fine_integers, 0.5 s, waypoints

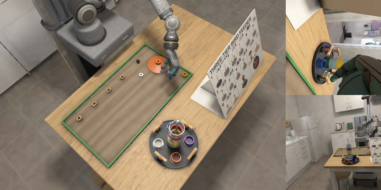R 488 50 152, -17 -62 -77, 96 -27 0, 22, tips 13 15 104, 13 63 105, 5 36 62. Base. Camera 811 -401 1001, -35 32 -88, 76 65 -7
48778,5000,15193,20863,15823,-7505,2219,1284,1501,10447,1277,6344,10501,473,3617,6196,0,0,0

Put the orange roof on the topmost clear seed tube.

36880,15124,9708,23199,13204,-8489,2193,1287,1491,10446,1256,6377,10494,466,3619,6210,-25,-11,1
